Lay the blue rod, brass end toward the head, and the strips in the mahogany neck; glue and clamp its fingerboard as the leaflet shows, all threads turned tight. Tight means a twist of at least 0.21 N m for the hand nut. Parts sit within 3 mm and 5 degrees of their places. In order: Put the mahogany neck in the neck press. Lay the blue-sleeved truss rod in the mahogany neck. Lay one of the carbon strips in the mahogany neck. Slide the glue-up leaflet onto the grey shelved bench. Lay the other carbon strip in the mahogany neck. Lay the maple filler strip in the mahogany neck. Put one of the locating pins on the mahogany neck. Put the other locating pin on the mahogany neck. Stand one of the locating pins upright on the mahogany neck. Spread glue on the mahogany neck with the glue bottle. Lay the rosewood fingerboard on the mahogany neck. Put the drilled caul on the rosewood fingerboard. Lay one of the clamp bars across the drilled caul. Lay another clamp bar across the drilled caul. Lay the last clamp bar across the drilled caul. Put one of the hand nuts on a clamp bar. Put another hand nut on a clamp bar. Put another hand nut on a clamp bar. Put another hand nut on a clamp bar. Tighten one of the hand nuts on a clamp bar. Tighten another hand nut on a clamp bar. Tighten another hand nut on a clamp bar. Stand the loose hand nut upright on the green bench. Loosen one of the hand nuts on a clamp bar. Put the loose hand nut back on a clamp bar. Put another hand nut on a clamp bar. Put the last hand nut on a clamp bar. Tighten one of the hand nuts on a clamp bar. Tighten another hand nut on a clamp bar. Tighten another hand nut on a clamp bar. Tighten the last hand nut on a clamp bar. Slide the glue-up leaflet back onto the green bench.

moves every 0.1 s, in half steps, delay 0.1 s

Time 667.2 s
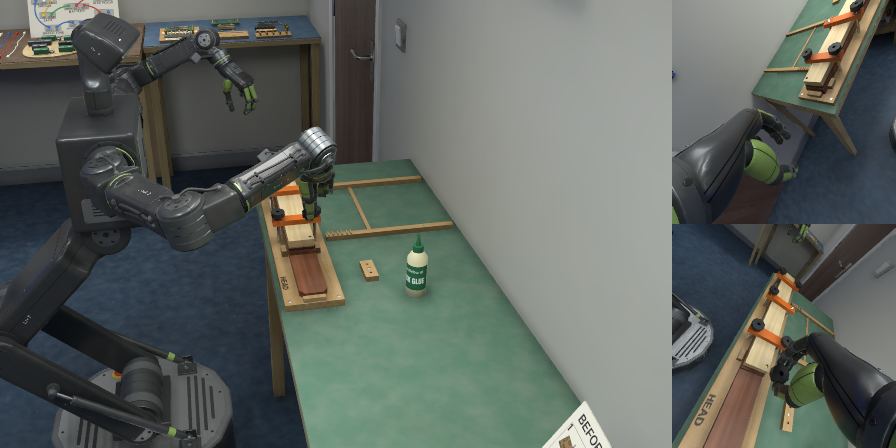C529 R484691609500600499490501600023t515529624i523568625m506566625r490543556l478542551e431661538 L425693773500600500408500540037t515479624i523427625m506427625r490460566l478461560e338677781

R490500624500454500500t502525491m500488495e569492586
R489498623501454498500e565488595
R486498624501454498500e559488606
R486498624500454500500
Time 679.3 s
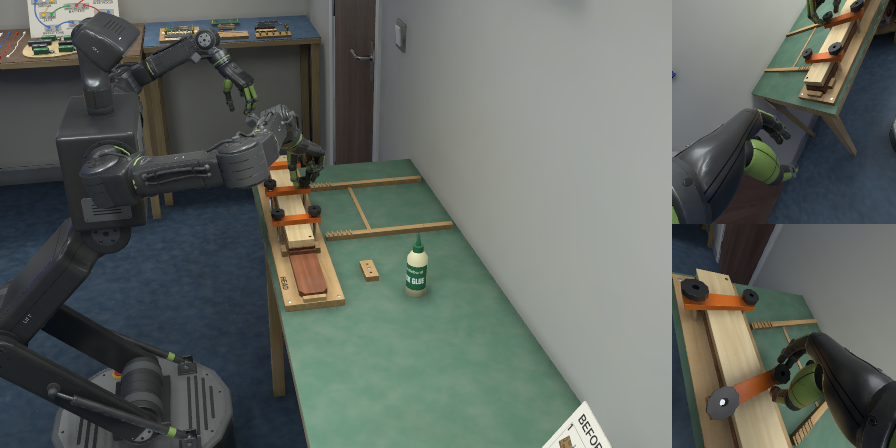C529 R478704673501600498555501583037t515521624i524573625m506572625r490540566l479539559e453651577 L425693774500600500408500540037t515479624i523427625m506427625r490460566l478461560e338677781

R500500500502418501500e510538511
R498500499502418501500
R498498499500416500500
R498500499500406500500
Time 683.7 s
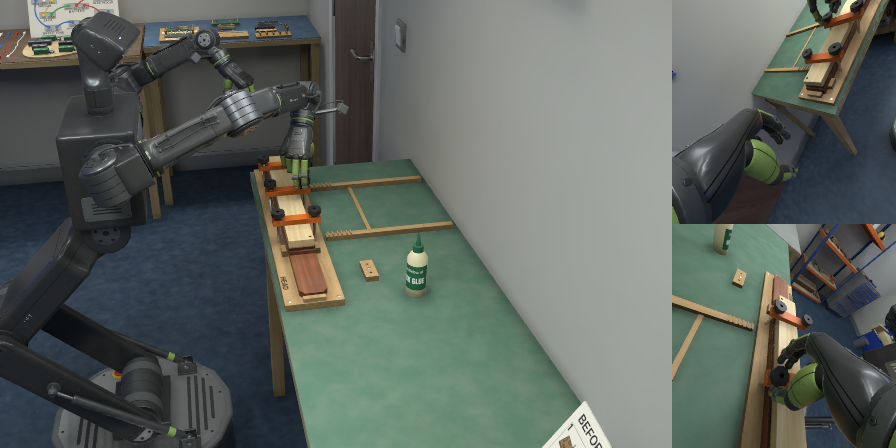C529 R478704673500600500482500402037t516520625i524572625m506572625r490541558l478541553e444646634 L425693773500600500408500540037t515479624i523427625m506427625r490460566l478461560e338676781

R498500496500418500500e524498451
R499498494500390500500r500500502l501499503e538516425
R501496498501382498500r500500502
R501496498501382498500r500500502l500500502
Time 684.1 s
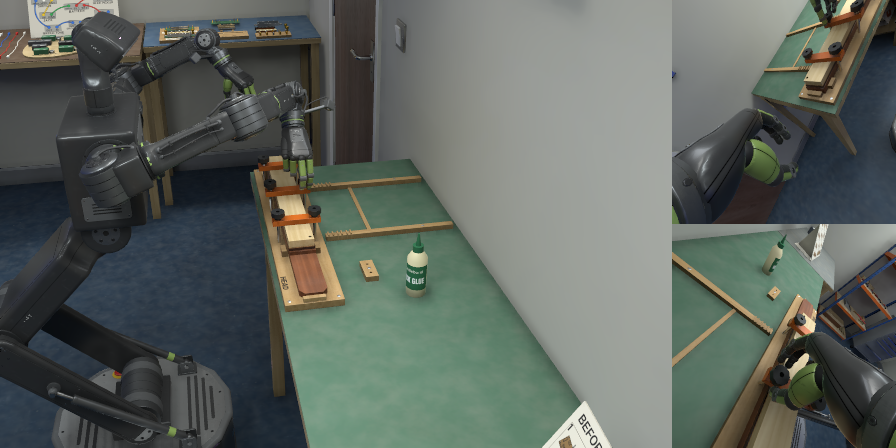C529 R477705673499600499532499405038t516520625i524573625m506573625r490540564l479539557e449646625 L425693774500600500408500540037t515479624i523427625m506427625r490460566l478461560e338676781

R498496499501384498500e508468415
R498498499500384500500
R499498497500382500500
R499498497500382500500
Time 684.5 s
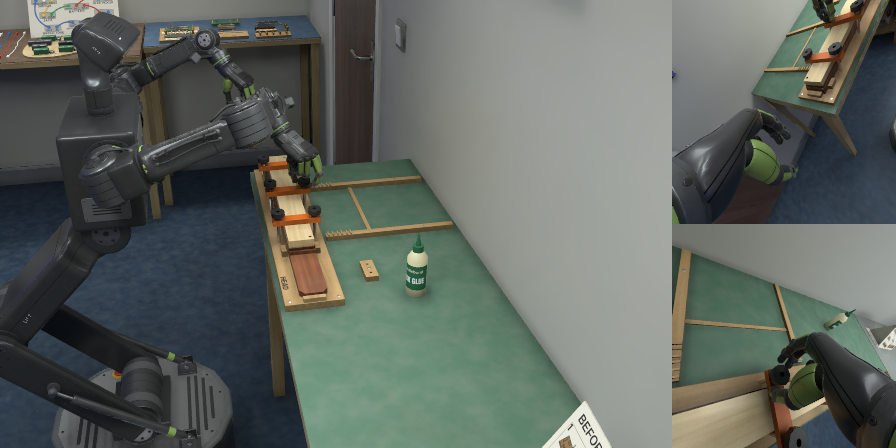C529 R478705673500600499593499464038t516520625i524573625m506573625r490540566l478539559e452642606 L425693774500600500408500540037t515479624i523427625m506427625r490460566l478461560e338677781

R498500496500384500500
R497498498502392501500l501500501
R498498499501402503500
R498500499502408501500e497530448
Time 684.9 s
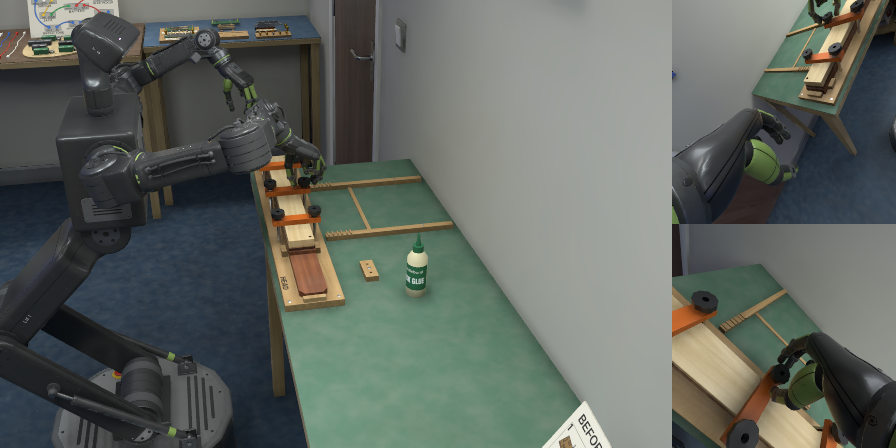C529 R478705673500600499588500547038t516520625i524573625m506573625r490540566l478539559e454647584 L425693773500600500408500540037t515479624i523427625m506427625r490460566l478461560e338677781

R499500497502414501500
R499500497502418501500
R501500498501418503500
R501498498502418501500e510538514
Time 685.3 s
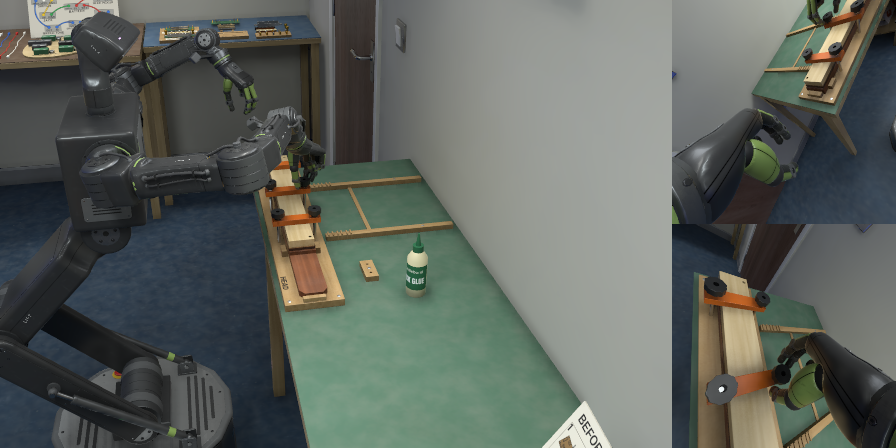C529 R478705673500600499541501591038t516520625i524573625m506573625r490540566l479539560e453654576 L425693774500600500408500540037t515479624i523427625m506427625r490460566l478461560e338676781

R498498499500418500500
R498498499500414500500
R498500499500404500500
R498500499500396500500
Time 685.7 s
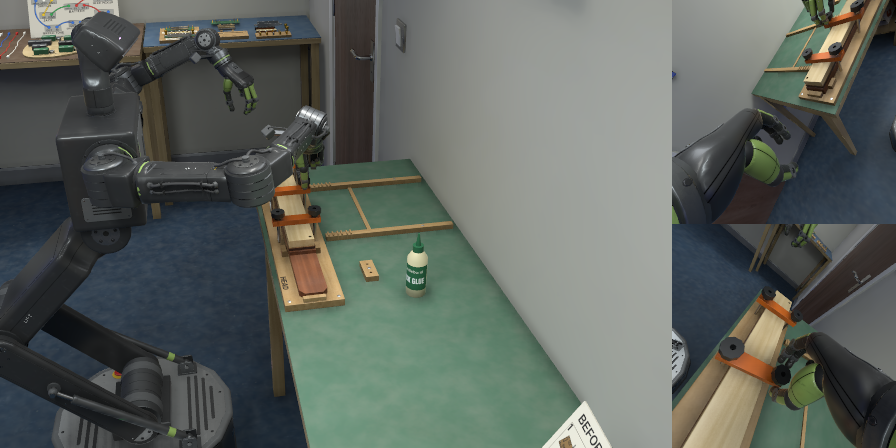C529 R478705674500600499480501598038t516520625i524573625m506573625r490540566l479539560e456663582 L425693774500600500408500540037t515479624i523427625m506427625r490460566l478461560e338676781

R498498499500388500500e505504612
R497498498500388500500t499506500i500494501m501496501
R497496498501406498500i500491501
R498498496498426499500t500505500i500495500m500495500
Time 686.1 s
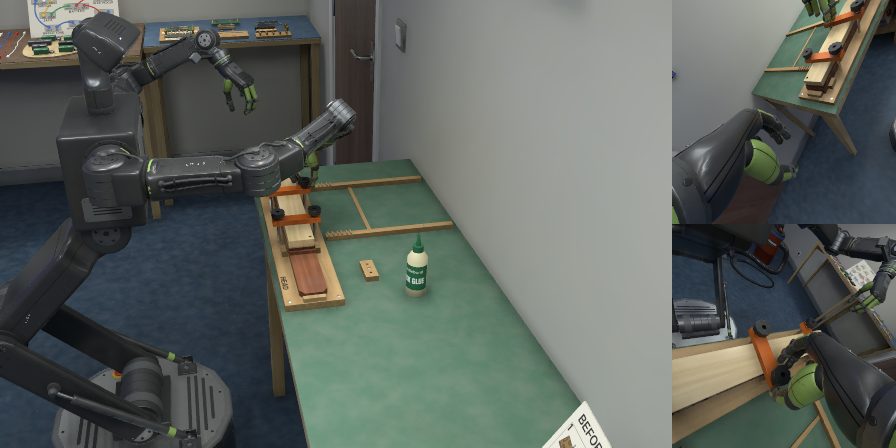C529 R478704674500600500415499553035t515522625i524572625m506572625r490540566l479539560e457666604 L425693774500600500408500540037t515479624i523427625m506427625r490460566l478461560e338677781

R498498496497434498500t500500499i500495499m500494499e479482589
R497498498497448498500t500505499m500498499l500500499e478472572
R498496499498472496500t500511498i499495499m500497499r500500498l500500498
R499498497499514497500t500517496i499493498m500496498r500500497l501500497
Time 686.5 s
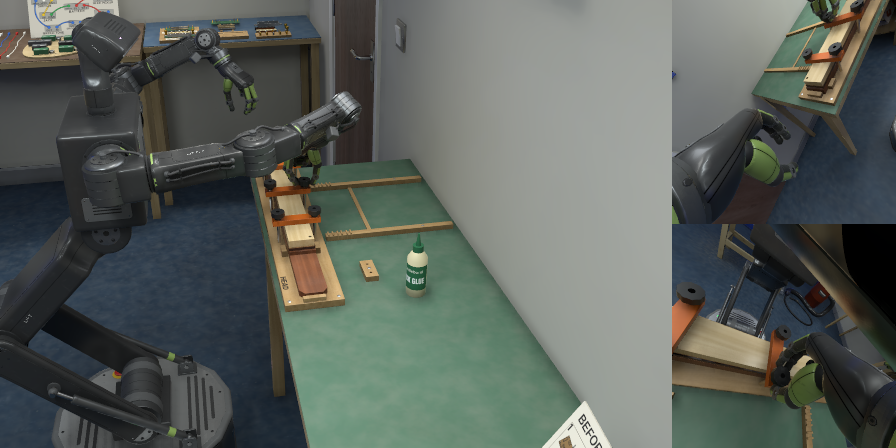C529 R477704674499600500400499507027t516523624i524565625m506566625r490540566l479539560e454662621 L425693774500600500408500540037t515479624i523427625m506427625r490460566l478461560e338677781

R500500496498568499500r500500497
R500498496498604499500t500513497r500500497l501500497e521504376
R499498497501618498500t502513497i498492498m500495499r500500497
R499498497501618498500t503514497i498491498m499494498r500500497l500500498e501490368
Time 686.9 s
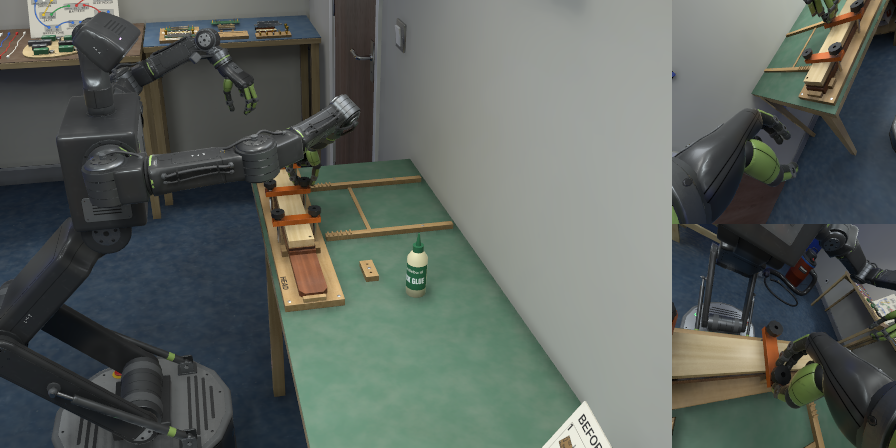C529 R478705674500600499411501545024t514526624i525565625m507566624r490540563l479539556e457662607 L425693773500600500408500540037t515479624i523427625m506427625r490460566l478461560e338677781

R499498497503616499500r500500497l500500498
R500498496503610499500l500501498e483462407
R500498496503598499500r500501497l500501498e478440437
R500498496501588498500
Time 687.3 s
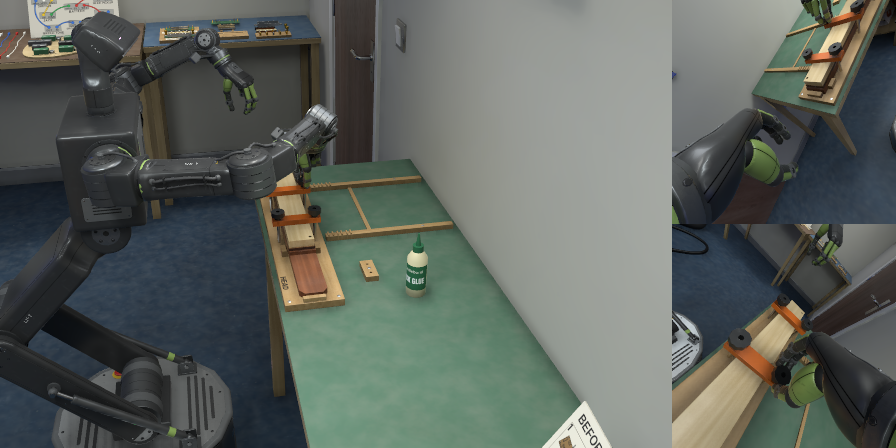C529 R478705674500600499475501597024t514526624i524565626m506566624r490540559l479539553e456658583 L425693774500600500408500540037t515479624i523427625m506427625r490460566l478461560e337676781

R500498496501582498500e475420487
R500498496501576498500t503514496r500501499l500501499
R500498496501572498500
R499498494500574500500
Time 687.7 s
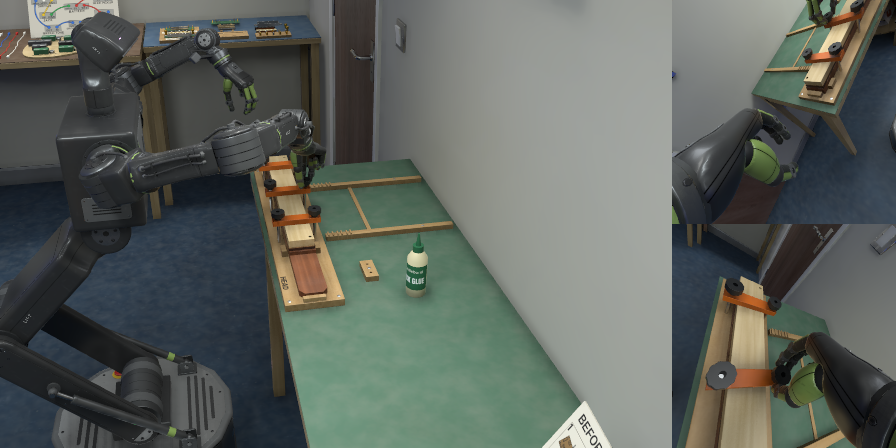C529 R478705674500600499536501593024t514526624i524565626m506566624r490541557l479540552e451642578 L425693774500600500408500540037t515479624i523427625m506427625r490460566l478461560e338676781

R499498494498578499500t503514497r499501499l500501499e493468533
R500498496498580499500e510506532
R502498494499586497500
R500498496498600499500
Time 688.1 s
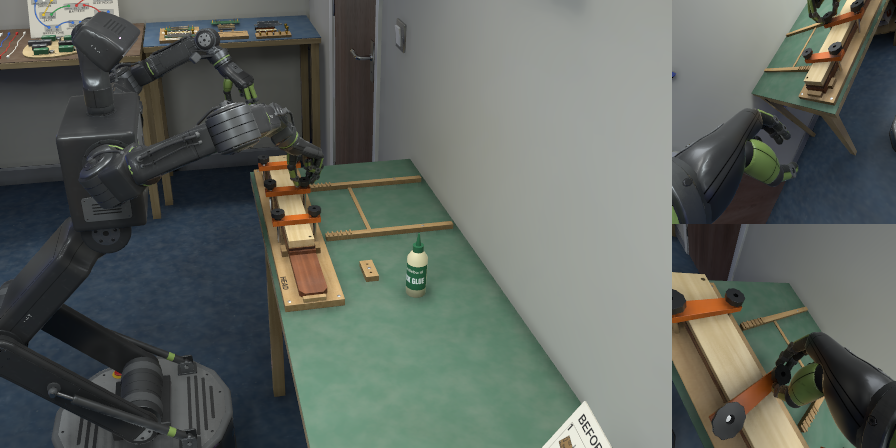C529 R478705673499600500581501559024t515527624i524565626m506566625r490542556l478542551e449635584 L425693774500600500408500540037t515479624i523427625m506427625r490460566l478461560e338676781

R499498494498612499500t502512497i498490497r500501500
R499498494498618499500t501509497i498491497m500497499e489486611
R499498494498620499500t501511497m500496499
R498498496500618500500t500513497i498491497
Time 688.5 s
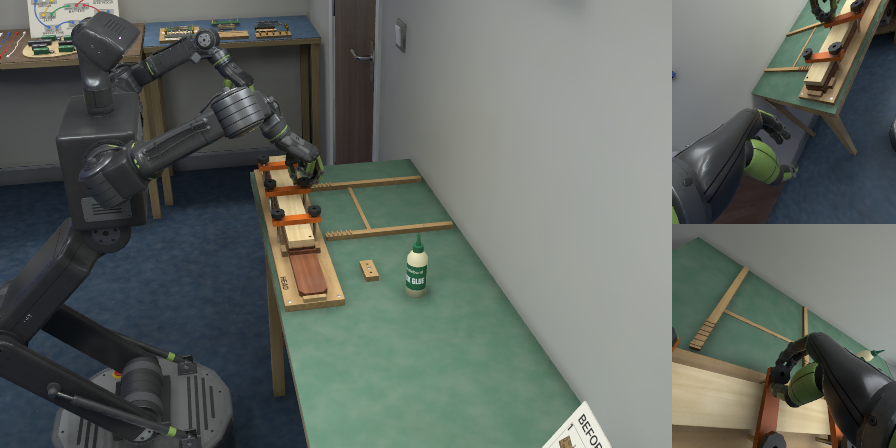C529 R478705673500600500599500483024t517526625i524565626m506565624r490543556l478542551e448632603 L425693774500600500408500540037t515479624i523427625m506427625r490460566l478461560e338676781

R497496498500618500500t500515496i498491497e506554589
R497496498500618500500e518592573
R496498495500616500500t501510498i499494498m500497499e505574567
R495500492497614501500t501502500i500498500m500499500e477524578
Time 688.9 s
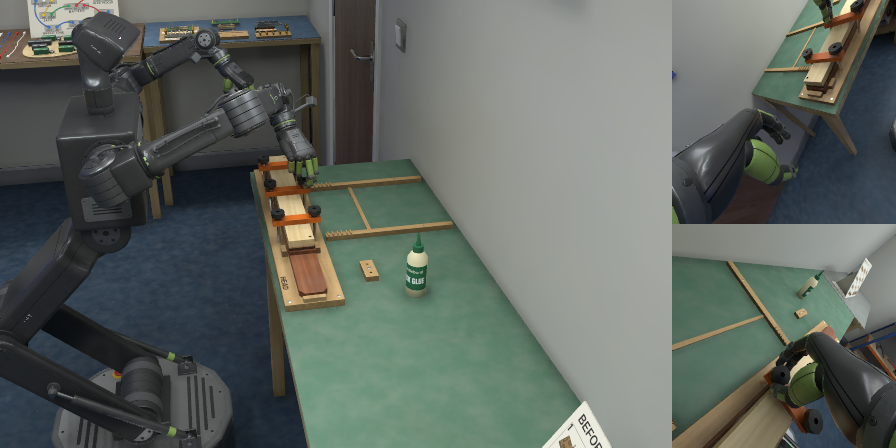C529 R478705674500600500549500413024t515526624i524565625m506566625r490543556l478542551e449643621 L426693774500600500408500540037t515479624i523427625m506427625r490460566l478461560e338676781

R496498495497602501500t501498500i500502500m500501500e464496576
R497496498501560498500t500497500i500504500m500504500
R499496497501520498500t500495500i500507500m500506500r500500501l500500501
Rt500497500i500506500m500506500r500498503l500498504
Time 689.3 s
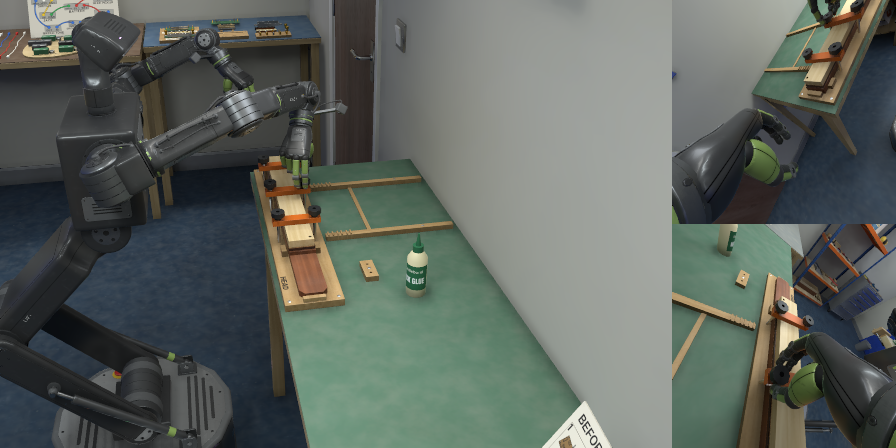C529 R477705674500600500483500401029t516523625i524568625m506566625r490543556l478542551e445646634 L425693774500600500408500540037t515479624i523427625m506427625r490460566l478461560e338676781

Rr500498506l500499503
Rt499500500i499501500r500499504l501498505
Rm501501501l501500503
R498498496500468500500r500500502l500500503e504492486
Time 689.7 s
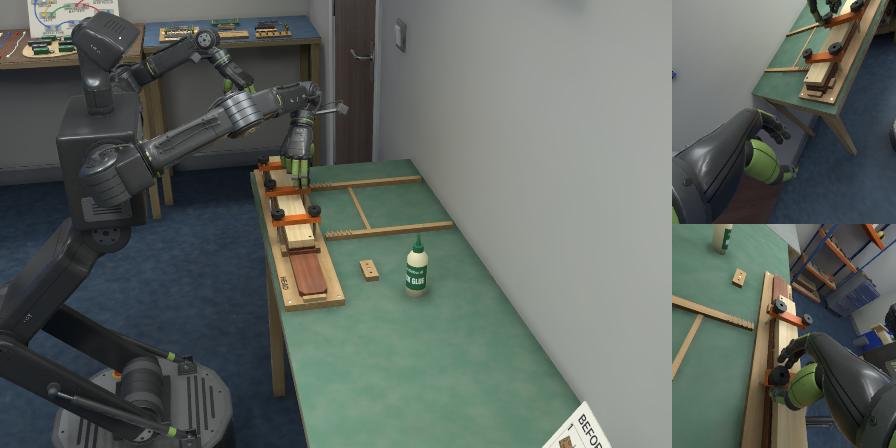C529 R477705673500600499482499402038t516520625i524573625m506572625r490541561l478540555e445646634 L425693774500600500408500540037t515479624i523427625m506427625r490460566l478461560e338676781

R499500494500422500500l500500502e521496452
R499498494500392500500r500500502e536512428
R501496498503384499500r500500502l501500501e534512420
R501496498503384499500r500500502l501500501
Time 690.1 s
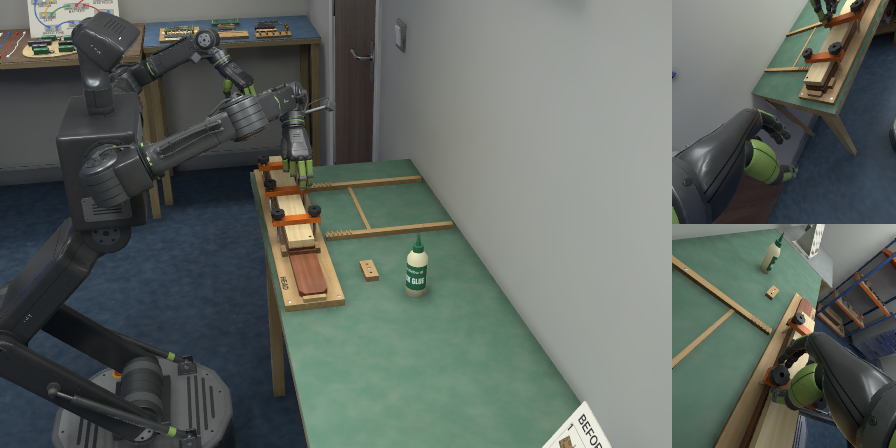C529 R477705673500600499530499405038t515520625i523573625m507573626r490541563l478540558e449646625 L425693774500600500408500540037t515479624i523427625m506427625r490460566l478461560e338676781

R499498497500382500500
R498498499498382499500r500499501l500499501e509478411
R498498499500382500500r500499501
R498498496500382500500e504502396
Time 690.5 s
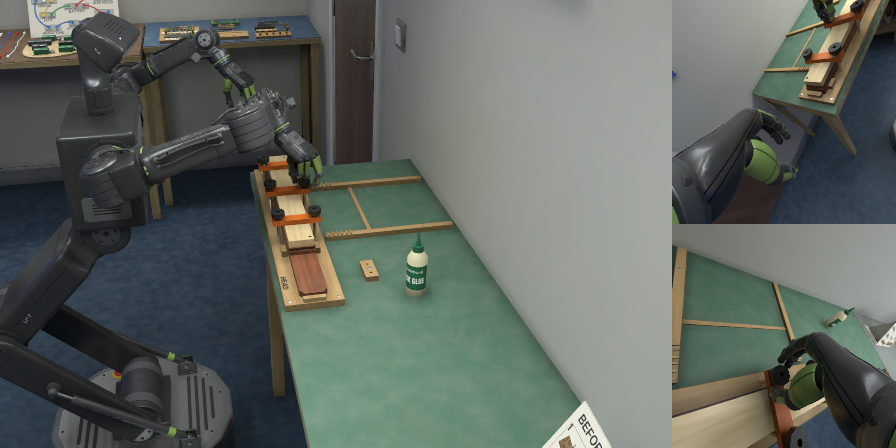C529 R478705673500600499593500462038t515520625i523573625m507573626r490541565l479539559e453644606 L425693774500600500408500540037t515479624i523427625m506427625r490460566l478461560e338676781

R498500496500384500500
R499500497502390501500
R498500499502400501500e495528429
R498498499502408501500
